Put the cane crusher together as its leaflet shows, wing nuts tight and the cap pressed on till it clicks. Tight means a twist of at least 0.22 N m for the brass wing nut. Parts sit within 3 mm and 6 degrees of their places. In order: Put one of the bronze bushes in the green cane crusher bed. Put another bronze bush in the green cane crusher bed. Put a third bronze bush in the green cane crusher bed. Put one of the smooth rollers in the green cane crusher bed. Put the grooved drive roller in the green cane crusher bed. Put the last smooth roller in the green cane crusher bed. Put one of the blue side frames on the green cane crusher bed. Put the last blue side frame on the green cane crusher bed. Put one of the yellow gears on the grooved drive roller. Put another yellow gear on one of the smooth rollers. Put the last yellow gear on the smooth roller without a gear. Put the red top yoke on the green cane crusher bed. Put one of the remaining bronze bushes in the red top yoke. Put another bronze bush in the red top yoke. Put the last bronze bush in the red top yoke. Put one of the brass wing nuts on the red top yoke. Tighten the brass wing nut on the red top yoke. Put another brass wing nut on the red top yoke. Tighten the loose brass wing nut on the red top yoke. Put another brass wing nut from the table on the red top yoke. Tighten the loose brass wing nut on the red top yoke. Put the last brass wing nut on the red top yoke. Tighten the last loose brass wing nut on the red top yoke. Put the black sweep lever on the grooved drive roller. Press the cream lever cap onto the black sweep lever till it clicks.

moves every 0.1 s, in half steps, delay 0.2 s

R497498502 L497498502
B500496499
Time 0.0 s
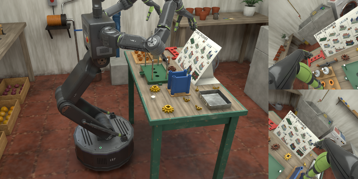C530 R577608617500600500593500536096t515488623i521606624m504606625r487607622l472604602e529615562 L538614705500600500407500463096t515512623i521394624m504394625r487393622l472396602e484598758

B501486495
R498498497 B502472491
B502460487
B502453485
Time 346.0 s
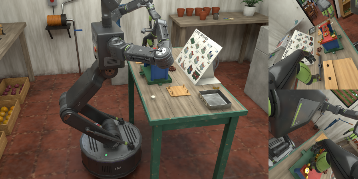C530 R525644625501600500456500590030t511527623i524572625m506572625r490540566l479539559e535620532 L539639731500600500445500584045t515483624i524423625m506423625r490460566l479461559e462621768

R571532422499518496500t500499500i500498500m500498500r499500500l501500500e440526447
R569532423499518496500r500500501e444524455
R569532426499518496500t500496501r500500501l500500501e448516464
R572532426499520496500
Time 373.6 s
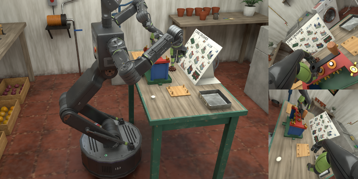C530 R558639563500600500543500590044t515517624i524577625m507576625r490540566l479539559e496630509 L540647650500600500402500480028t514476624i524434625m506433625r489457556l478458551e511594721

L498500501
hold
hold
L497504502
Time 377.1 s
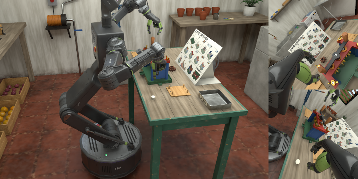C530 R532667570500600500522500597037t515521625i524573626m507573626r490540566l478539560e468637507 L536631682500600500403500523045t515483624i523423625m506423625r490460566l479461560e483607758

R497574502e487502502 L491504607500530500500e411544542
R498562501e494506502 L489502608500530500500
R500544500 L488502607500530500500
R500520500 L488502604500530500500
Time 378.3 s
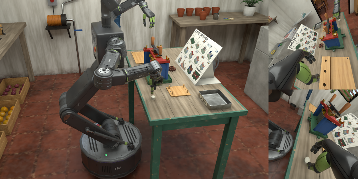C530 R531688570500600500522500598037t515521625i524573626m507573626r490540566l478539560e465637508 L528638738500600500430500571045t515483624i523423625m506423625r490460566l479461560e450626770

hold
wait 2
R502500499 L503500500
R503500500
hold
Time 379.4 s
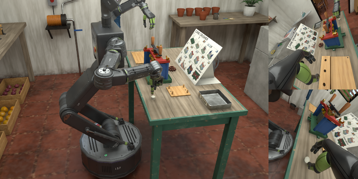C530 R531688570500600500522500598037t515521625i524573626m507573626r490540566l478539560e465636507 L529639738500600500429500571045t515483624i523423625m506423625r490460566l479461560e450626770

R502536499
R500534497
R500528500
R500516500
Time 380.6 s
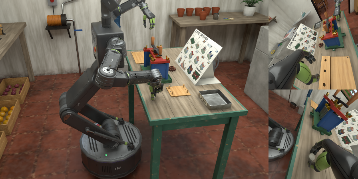C530 R532699569500600500522500598023t515527625i524565626m507566626r490540566l478539560e467635507 L529639738500600500429500571045t515483624i523423625m506423625r490460566l479461560e450626770

Rt500504499i499496499m500498499
R500498500t501512496i499494497m499495497r500500498l501500498
Rt502520493i498491496m499492495r500500497l501500497
R501496502t502522493i498490496m499491496
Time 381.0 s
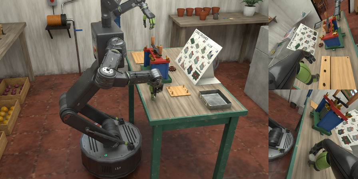C530 R532699569500600500522500598020t515527625i524562626m507563626r490540566l479539560e467635507 L529639738500600500429500571045t515483624i523423625m506423625r490460566l479461560e450626770

R501492502r500500497l501500497
R500474500i498489497r500500497
R500454500l501500498e490508503
R500448500r500500497l500500498
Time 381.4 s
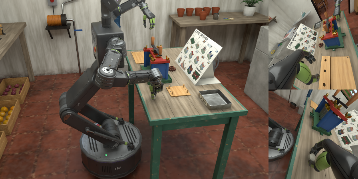C530 R532697569500600500522500598018t515529624i524562625m506562625r490540562l479539556e467635507 L529639738500600500429500571045t515483624i523423625m506423625r490460566l479461560e450626770

R501452502
R503470500r500501497l500500498
hold
Rr500501498l500501498
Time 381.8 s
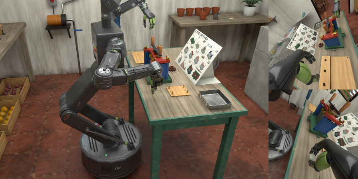C530 R532687569500600500522500598018t514529624i524561626m506563625r490540559l479539554e465636507 L529639738500600500429500571045t515483624i523423625m506423625r490460566l479461560e450626770

R500500500
R500496500
R500482500r499501499l500501499
R501462502
R502436506
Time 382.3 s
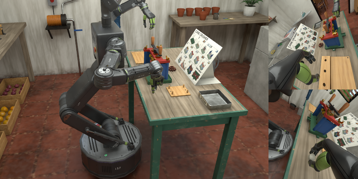C530 R532687569500600500522500598018t514529624i524561626m506563625r490541557l479540552e465636507 L529639738500600500429500571045t515483624i523423625m506423625r490460566l479461560e450626770

R504416512r500502499l500501499e520506497
R505406526e542502496
R506404541498502501500e561492494
R508410557e582484496
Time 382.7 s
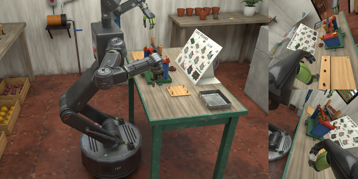C530 R532672571500600500522500598018t514529624i524561626m506563625r490542556l478541551e470637507 L529639738500600500429500571045t515483624i523423625m506423625r490460566l479461560e450626770

R512416569e600480500
R512424576498502501500
R511428582
R511432584
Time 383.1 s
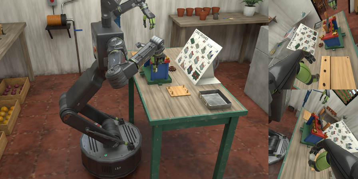C530 R533653584500600499523501597018t514529624i524561626m506563625r490543556l478542550e490632507 L529639738500600500429500571045t515483624i523423625m506423625r490460566l479461560e450626770

R511436587501502502500
R510444593
R511452597500502500500
R512462599500502500500e591444571
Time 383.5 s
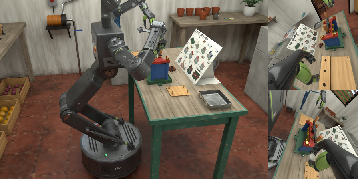C530 R535638603499600499524501597018t514529624i524561626m506563625r490543556l478542550e516622517 L529639738500600500429500571045t515483624i523423625m506423625r490460566l479461560e450626770

R513468603500502500500
R511478604
R509490606500502500500
R511504604
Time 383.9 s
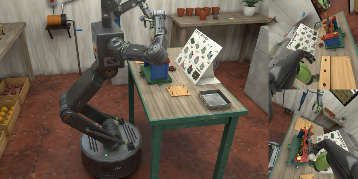C530 R538630625498600498525502597018t514529624i524561626m506563625r490543556l478542550e535610535 L529639738500600500429500571045t515483624i523423625m506423625r490460566l479461560e450626770

R509520596502502499500e543476580
R506544568
R503560540
R501556514
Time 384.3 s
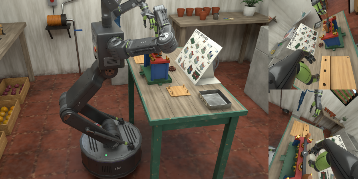C530 R539633647497600498526503597018t514529624i524561626m506563625r490543556l478542550e545605553 L529639739500600500429500571045t515483624i523423625m506423625r490460566l479461560e450626770

R501542502
R499522496t504520494i498489496
hold
hold
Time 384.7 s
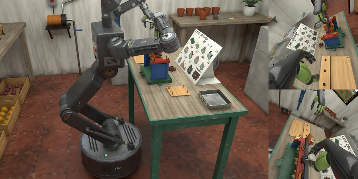C530 R540644651498600498526502597018t514529624i524561626m506563625r490543556l478542550e547610554 L529639738500600500429500571045t515483624i523423625m506423625r490460566l479461560e450626770

R499498498
hold
hold
R498498494m500493497
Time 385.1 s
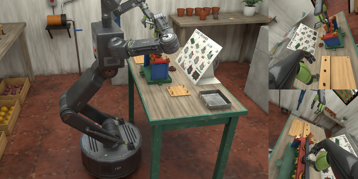C530 R540644651498600499526502597018t515529624i524561625m506562625r490543556l478542550e547610554 L529639738500600500429500571045t515483624i523423625m506423625r490460566l479461560e450626770

hold
hold
R498498497
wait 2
R494500499
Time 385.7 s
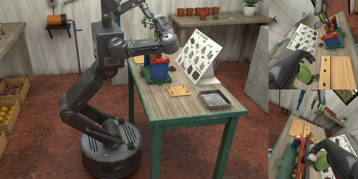C530 R540644651498600499526502597018t515529624i524561626m506562625r490543556l478542550e547610553 L529639738500600500429500571045t515483624i523423625m506423625r490460566l479461560e450626770

R490504500
R492508499
R498512497t502521493m500493498
R499512496
R498510497
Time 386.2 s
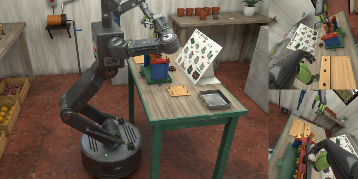C530 R539645651498600499526502597018t515529624i524561626m506562625r490543556l478542550e547610554 L529639738500600500429500571045t515483624i523423625m506423625r490460566l479461560e450626770

hold
hold
hold
hold
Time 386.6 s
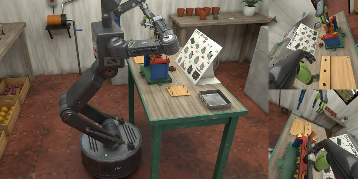C530 R539648651498600499526502597018t514530624i524561626m506563625r490543556l478542550e547611553 L529639738500600500429500571045t515483624i523423625m506423625r490460566l479461560e450626770

R500502497t503523492i498487495m500490496
R500508497t504529489i497484494m500487495
R499510498t504530488i497483493m500487494
R498512497t505531487m499487494
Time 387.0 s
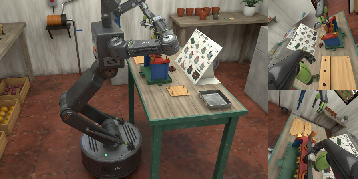C530 R539648651498600499526502597017t514530624i524561625m506562625r490543556l478542550e548611553 L529639738500600500429500571045t515483624i523423625m506423625r490460566l479461560e450626770

R498516497m499487495
R499518496
R500518497
R500516497
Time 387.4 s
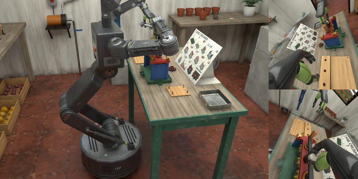C530 R539649651498600500526501597016t514530624i523560625m506562625r490543556l478542550e548612553 L529639738500600500429500571045t515483624i523423625m506423625r490460566l479461560e450626770

R500508497t504531488i498485495m500486494e498496501
R499502496
R499502496
hold
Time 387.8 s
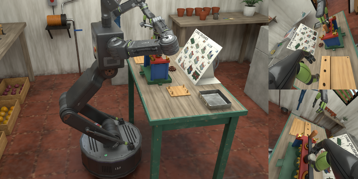C530 R539649651498600499526501597016t515530624i523560625m506562625r490543556l478542550e547611553 L529639738500600500429500571045t515483624i523423625m506423625r490460566l479461560e450626770

hold
R500498497
R500492497
hold
hold
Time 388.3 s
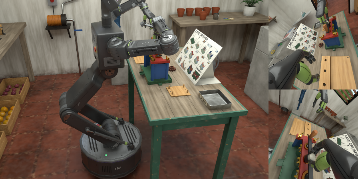C530 R539648651498600498526502597017t515530624i524561626m507562625r490543556l478542550e547611553 L529639738500600500429500571045t515483624i523423625m506423625r490460566l479461560e450626770

hold
R498496497
R499500498t503523492i498487495m499488495
R499500498t501508498i499496499m500496499
Rt500499500i500501500m500501500
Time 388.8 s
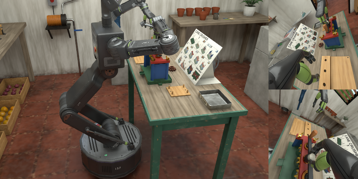C530 R539648651498600499526502597017t515529624i524561625m506562625r490543556l478542550e547611553 L529639738500600500429500571045t515483624i523423625m506423625r490460566l479461560e450626770

Rt500497500i500504500m500503500
Rt500496500i500505500m500505500
Rt500490500i500513500m500512500r500498504l501498504
Ri500510500m500509500l500499503
Rt500496500r500498507l501498506
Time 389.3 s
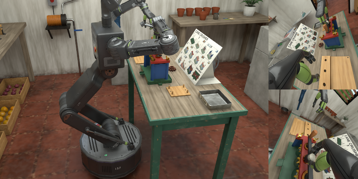C530 R539649651498600499526502597025t515525624i524565626m506566625r490543556l478542551e547611553 L529639738500600500429500571045t515483624i523423625m506423625r490460566l479461560e450626770

Ri500501500m500501500r500500504l500499503
Rr500500503l501498503
Rr500500502l501499503
Rr500500502l501500502
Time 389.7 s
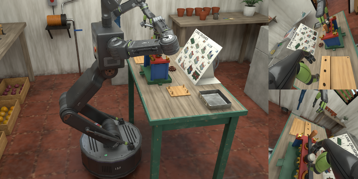C530 R539649651498600499526502597039t515520624i524574626m506574625r490541563l478539557e547611553 L529639738500600500429500571045t515483624i523423625m506423625r490460566l479461560e450626770

Rr500500502
Rr500500502l500500501
Rl500500501
R498496497r500499501
R499478496
R501458492500502500500t500495500i500506500m500505500
R502442473500504500500t500494500m500506500
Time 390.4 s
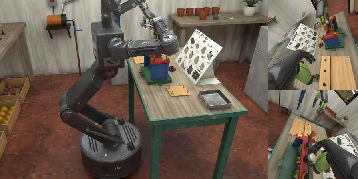C530 R539648651498600499526502597039t515520624i524573626m506574625r490541566l479539559e547610553 L529639738500600500429500571045t515483624i523423625m506423625r490460566l479461560e450626770

R506432448500506500500
R511438424502506499500
R513452410502508499500e454502432
R513458408500510500500e450506430
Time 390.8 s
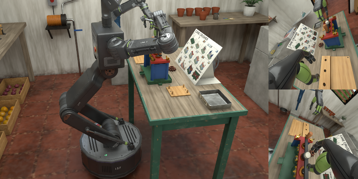C530 R540635643498600499529502596050t515515624i524579626m506579625r490540566l479539559e542608545 L529639739500600500429500571045t515483624i523423625m506423625r490460566l479461560e450626770

R514458409500508500500
R514458409500508500500
R513456408499510498500
R513458408499510498500
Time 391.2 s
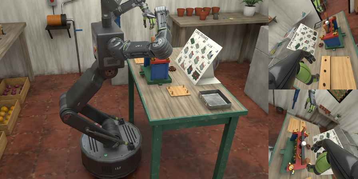C530 R544626623499600500536500593050t515514624i524579626m506580625r490540566l479539559e531611530 L529639738500600500429500571045t515483624i523423625m506423625r490460566l479461560e450626770

R514458409500508500500
R515462411500508500500
R513470418499508498500
R508498447497506500500
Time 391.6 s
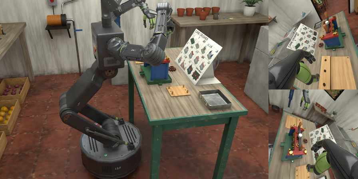C530 R547617604500600501542500591050t515514624i524579626m506580625r490540566l479539559e522615522 L529639738500600500429500571045t515483624i523423625m506423625r490460566l479461560e450626770

R502520476
R501520494
hold
hold
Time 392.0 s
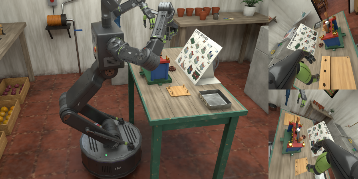C530 R549618594500600500545500589050t515514624i524579626m506580625r490540566l479539559e518618518 L529639738500600500429500571045t515483624i523423625m506423625r490460566l479461560e450626770

hold
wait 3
R498498501
hold
hold
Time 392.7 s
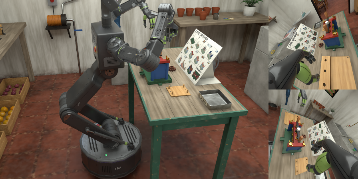C530 R549618594500600500545500589050t515514624i524579626m506580625r490540566l479539559e518618518 L529639738500600500429500571045t515483624i523423625m506423625r490460566l479461560e450626770

hold
hold
hold
hold
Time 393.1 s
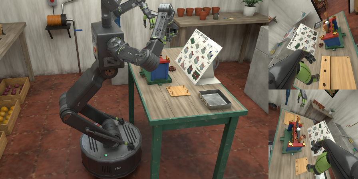C530 R549618594500600500545500589050t515514624i524579626m506580625r490540566l479539559e518618518 L529639738500600500429500571045t515483624i523423625m506423625r490460566l479461560e450626770

hold
hold
hold
hold
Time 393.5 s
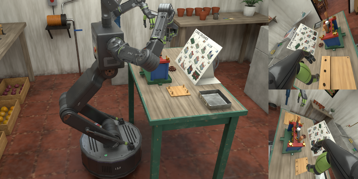C530 R549618594500600500545500589050t515514624i524579626m506580625r490540566l479539559e518618518 L529639738500600500429500571045t515483624i523423625m506423625r490460566l479461560e450626770

done
